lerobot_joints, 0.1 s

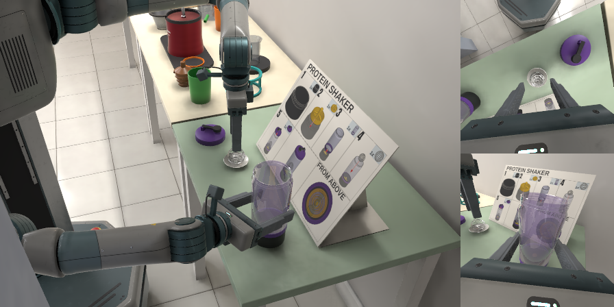R joints 55 -2 -60 57 -75 42 -66, 692 288 98, 7 95 -30, 100 -7 0, 85. L joints 84 77 -96 124 82 -82 -87, 450 432 91, 0 0 -100, -72 70 0, 70. Torso joints 667. Base. Camera 1112 -313 820, -53 58 -62, 74 67 -1
{"right_j1.pos": 54.8, "right_j2.pos": -2.0, "right_j3.pos": -60.4, "right_j4.pos": 56.7, "right_j5.pos": -74.7, "right_j6.pos": 41.7, "right_j7.pos": -66.3, "right_grip.pos": 66, "left_j1.pos": 84.4, "left_j2.pos": 77.2, "left_j3.pos": -95.8, "left_j4.pos": 123.6, "left_j5.pos": 82.4, "left_j6.pos": -81.5, "left_j7.pos": -87.3, "left_grip.pos": 54, "t1.pos": 667.3, "forward.pos": 0.0, "left.pos": 0.0, "turn_left.pos": 0.0}

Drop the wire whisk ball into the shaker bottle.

{"right_j1.pos": 54.8, "right_j2.pos": -2.0, "right_j3.pos": -60.4, "right_j4.pos": 56.7, "right_j5.pos": -74.7, "right_j6.pos": 41.7, "right_j7.pos": -66.3, "right_grip.pos": 57, "left_j1.pos": 81.5, "left_j2.pos": 76.5, "left_j3.pos": -97.1, "left_j4.pos": 122.1, "left_j5.pos": 79.7, "left_j6.pos": -78.2, "left_j7.pos": -87.5, "left_grip.pos": 54, "t1.pos": 667.3, "forward.pos": 0.0, "left.pos": 0.1, "turn_left.pos": 0.0}
